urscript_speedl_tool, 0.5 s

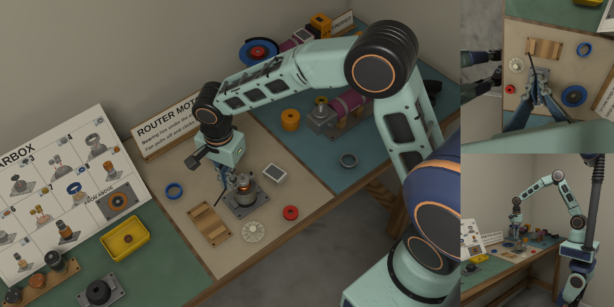R -101 974 647, 1 100 0, -87 1 50, 2. Base. Camera 1118, -8 80 60, 100 10 0

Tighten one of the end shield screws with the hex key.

speedl(in_tool([-0.027, 0.042, 0.000, 0.01, 0.01, 2.24]), a=5)
rq_move(255)
set_base([0.000, 0.000, 0.000])
